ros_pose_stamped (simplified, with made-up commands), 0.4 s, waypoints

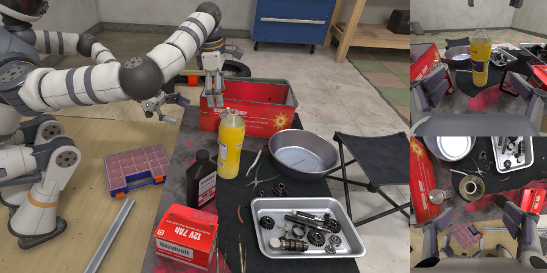R 587 -397 556, 12 -14 -98, -79 -62 -1, 99. L 548 -260 437, 50 -83 -26, -86 -52 0, 120. Camera 71 -919 955, 53 59 -61, 76 -65 3
right_pose: {position: {x: 0.5867, y: -0.3969, z: 0.5562}, orientation: {x: 0.895, y: -0.436, z: 0.084, w: 0.038}}
right_gripper: {position: 0.0995}
left_pose: {position: {x: 0.5484, y: -0.2604, z: 0.4372}, orientation: {x: 0.691, y: -0.389, z: 0.531, w: 0.299}}
left_gripper: {position: 0.1197}

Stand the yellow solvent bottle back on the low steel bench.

right_pose: {position: {x: 0.5548, y: -0.3836, z: 0.5649}, orientation: {x: 0.896, y: -0.436, z: 0.079, w: 0.038}}
right_gripper: {position: 0.1200}
left_pose: {position: {x: 0.5484, y: -0.2604, z: 0.4370}, orientation: {x: 0.691, y: -0.389, z: 0.531, w: 0.299}}
